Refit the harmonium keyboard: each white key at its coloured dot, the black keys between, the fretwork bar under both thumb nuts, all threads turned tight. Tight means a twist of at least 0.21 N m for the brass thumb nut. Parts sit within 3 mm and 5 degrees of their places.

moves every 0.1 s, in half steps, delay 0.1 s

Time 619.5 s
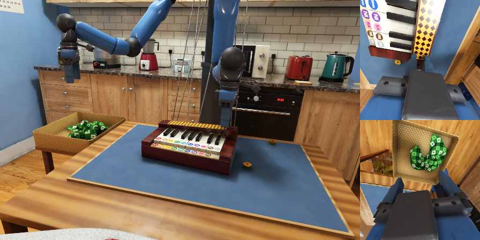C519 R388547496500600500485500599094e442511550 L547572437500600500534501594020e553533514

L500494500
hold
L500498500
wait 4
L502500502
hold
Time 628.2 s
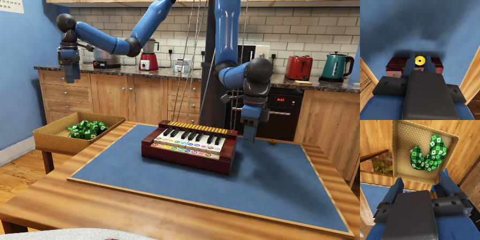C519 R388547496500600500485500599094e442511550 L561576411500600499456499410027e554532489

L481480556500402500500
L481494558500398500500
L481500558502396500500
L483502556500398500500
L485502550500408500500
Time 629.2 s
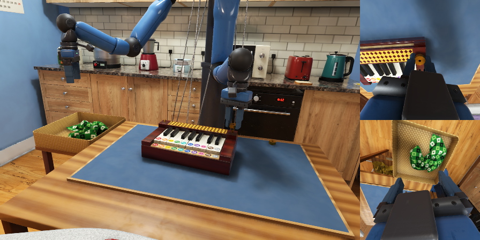C519 R388547497500600500485500599094e442511550 L554573435500600500583500444027e552533512

hold
hold
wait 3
L500500498
L500502498
L500504500
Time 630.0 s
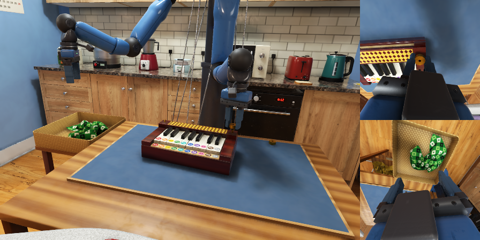C519 R388547496500600500485500599094e442511550 L554573434500600500583500444027e552533512

L500506500
L500508500
L500508500
L500508500
L500506500
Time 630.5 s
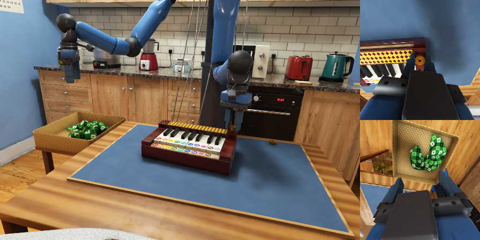C519 R388547496500600500485500599094e442511550 L554575434500600500583500444027e552533512

L500504502
L500498500
hold
hold
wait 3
L500498502500548500500
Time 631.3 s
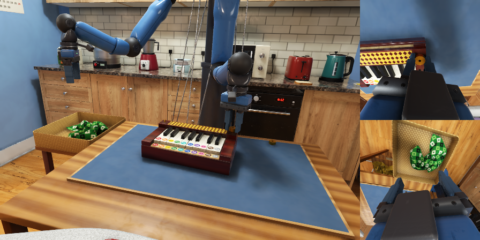C519 R388547496500600500485500599094e442511550 L554576434500600500583500444027e552533512

L500500502500596500500
L500500500500612500500
L500500500500614500500
L500500500500614500500
L500500500500612500500
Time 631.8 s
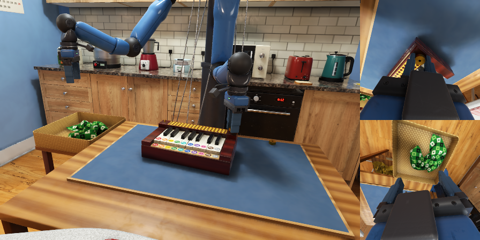C519 R388547497500600500485500599094e442511550 L554576434500600500507500400027e552533513

L500500500500612500500
L500500500500612500500
L500500500500612500500
L500500500500614500500
L500500498500614500500
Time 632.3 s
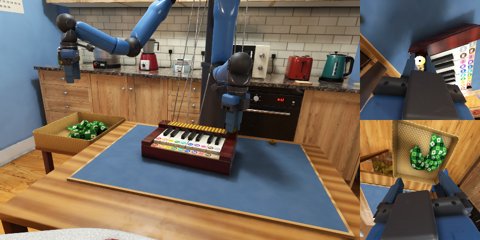C519 R388547497500600500485500599094e442511550 L554576434500600500415500447027e552533513

L500500498500614500500
L500500498500614500500
L500500498500614500500
L500500498500612500500
L500500498500612500500
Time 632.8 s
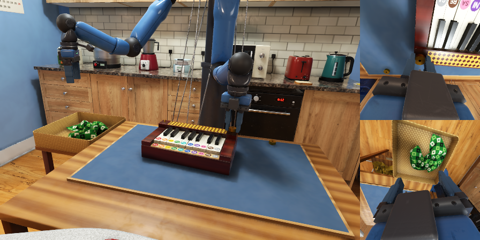C519 R388547497500600500485500599094e442511550 L554576434500600500414500552027e552533513

L498500498500614500500
L498500500500614500500
L498500500500614500500
L498500500500614500500
L498500500500612500500
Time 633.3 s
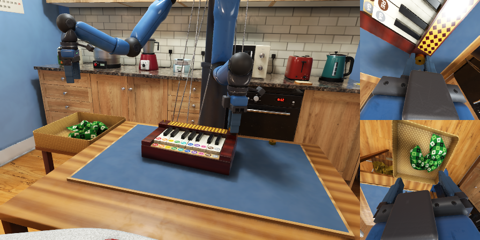C519 R388547496500600500485500599094e442511550 L554576434500600500506500600027e552533512

L498500500500612500500
L498500500500614500500
L498500500500606500510
L498500500500566500508
hold
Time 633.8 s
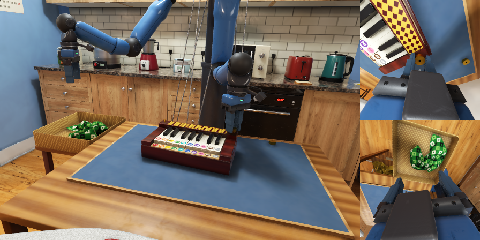C519 R388547496500600500485500599094e442511550 L554576434500600500588500548027e552533512

hold
L500500502500492500500
L502500502500452500500
L502500500500408500500
L500500500500390500500
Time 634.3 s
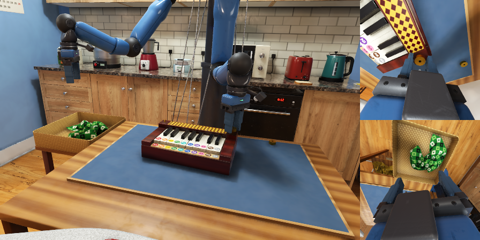C519 R388547497500600500485500599094e442511550 L554576434500600500576500566035e552533513

L500498500500388500500
L500498500500386500500
L500500500500386500500
L500500500500388500500
L500500500500386500500
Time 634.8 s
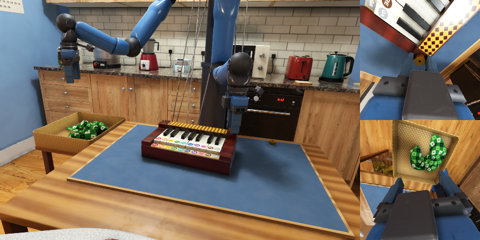C519 R388547496500600500485500599094e442511550 L554576434500600500477500597035e552533512

L500500500500386500500
L500500500500388500500
L500500500500388500500
L500498500500386500500
L500498502500386500500
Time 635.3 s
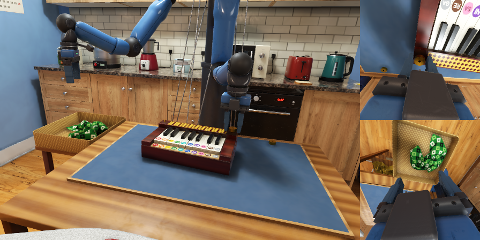C519 R388547496500600500485500599094e442511550 L554576434500600500403500525035e552533512

L502500500500388500500
L502500500500388500500
L500500500500386500500
L500500500500386500500
L500500500500388500500
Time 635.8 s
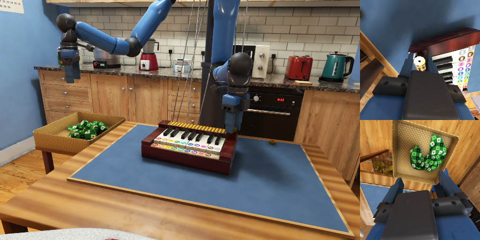C519 R388547496500600500485500599094e442511550 L554576434500600500434500425035e552533512

L500498502500388500500
L500498502500386500500
L500500500500386500500
L500500500500388500500
L500500500500386500500
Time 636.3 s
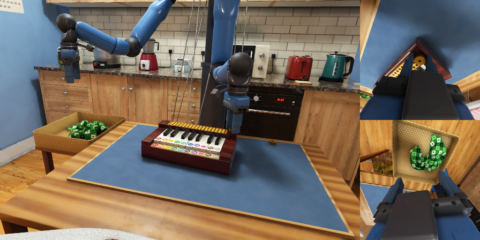C519 R388547497500600500485500599094e442511550 L554576434500600500536500407035e552533512

L500500500500394500483
L500500500500436500500
L500498500500478500500
hold
hold
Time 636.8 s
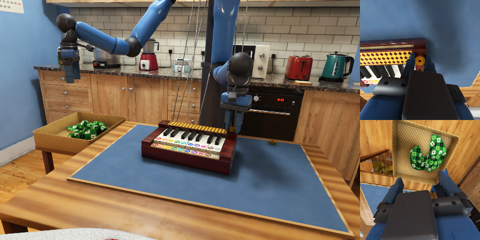C519 R388547496500600500485500599094e442511550 L554576434500600501583501445027e552533512

hold
L500498500500510500500
L500498500500550500500
L500500500500590500500
L500500500500610500500
L500500500500614500500
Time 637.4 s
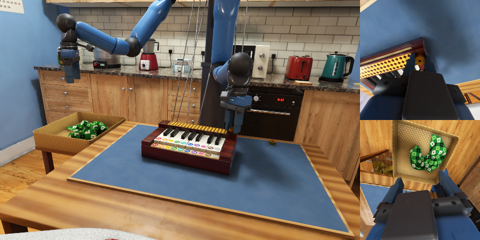C519 R388547496500600500485500599094e442511550 L554576434500600501558500418027e552533512

L500500500500612500500
L500500500500612500500
L500500500500614500500
L500500500500614500500
L500500500500612500500
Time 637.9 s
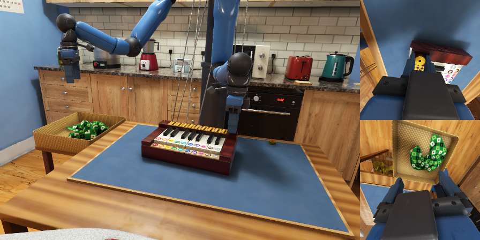C519 R388547497500600500485500599094e442511550 L554576434501600500454500411027e552533513

L500500500500612500500
L500500500500614500500
L500500498500614500500
L500500498500614500500
L500500498500614500500
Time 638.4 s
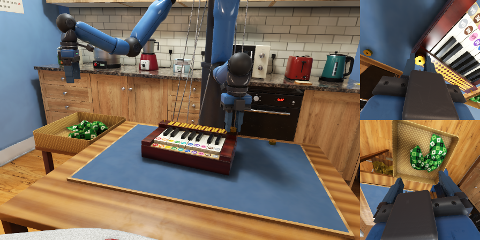C519 R388547497500600500485500599094e442511550 L554576434500600500400500500027e552533513

L500500498500612500500
L500500500500612500500
L500500500500614500500
L498500500500614500500
L498500500500614500500
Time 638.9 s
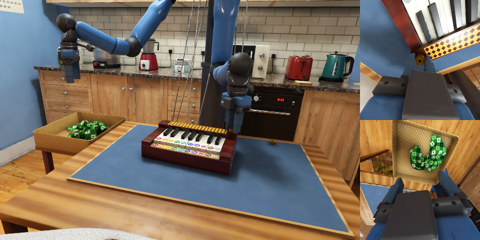C519 R388547496500600500485500599094e442511550 L554576434500600500453500588027e552533513

L498500500500614500500
L498500500500612500500
L498500500500612500500
L500500500500614500500
L500500500500606500510
